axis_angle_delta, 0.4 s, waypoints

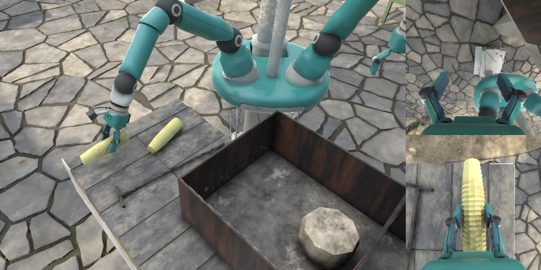R 538 -601 70, 37 -33 -87, -67 -74 0, 41. L 419 290 321, 0 0 -100, 0 -100 0, 96. Camera 1269 -205 864, -71 -6 -70, -8 100 -1

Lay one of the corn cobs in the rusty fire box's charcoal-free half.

right position: 4.2 11.1 7.9; rotation: -0.84 -0.49 0.22 0.1; gripper: 3.9
left position: 0.0 0.0 0.0
